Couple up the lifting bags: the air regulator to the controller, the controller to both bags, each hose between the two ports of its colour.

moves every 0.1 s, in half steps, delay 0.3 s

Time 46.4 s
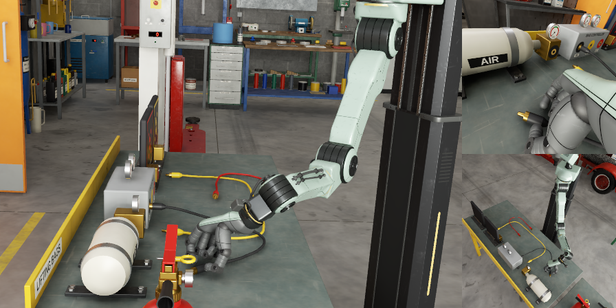C515 R485656581467590471435500576020t522529628i523583630m508553589r487548579e572605649

Rt500500501
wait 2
Rt500503500i500497500
R500504500t500505500i501496500
Ri501496500
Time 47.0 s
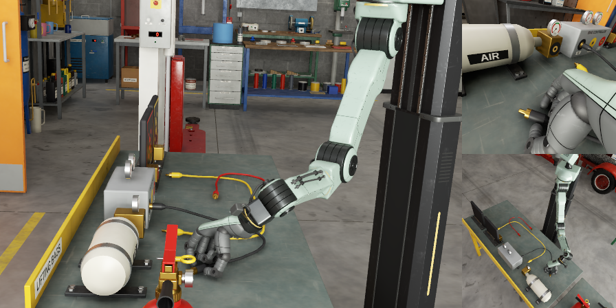C515 R485658580467590471435501576019t522530629i523583630m508553589r487548579e572605650

Ri500496500
Ri500496500
Rt499502500i500496500
Rt499503500i500496500
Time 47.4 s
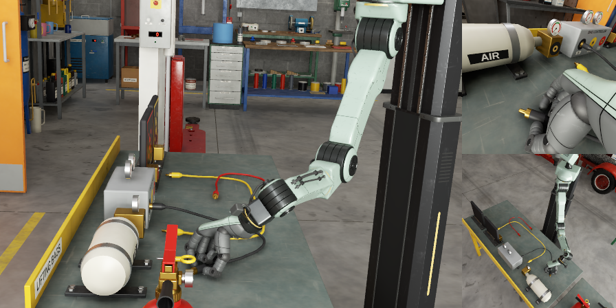C515 R485658580467590471434501576012t523534628i524578630m508553589r487548579e572605649

Rt499503500i500496500
Rt499503500i500496500
Rt499503500i500496500
Rt500502499i501497499
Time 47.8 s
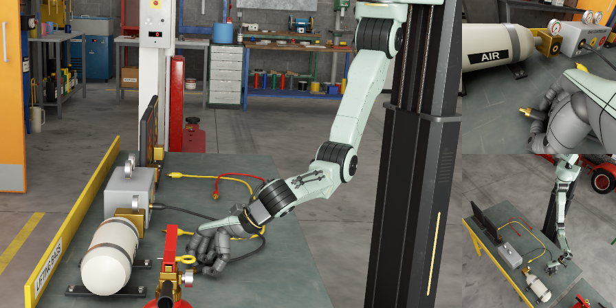C515 R485658580467590471434501576008t523536628i524573630m508553589r487548579e572605649

Rt501509496i502491495m500500497r500501497
Rt501515493i503485492m500499496r500500496
Rt501515494m500500496
R500490502t501515494i502485493m500500496r500500497
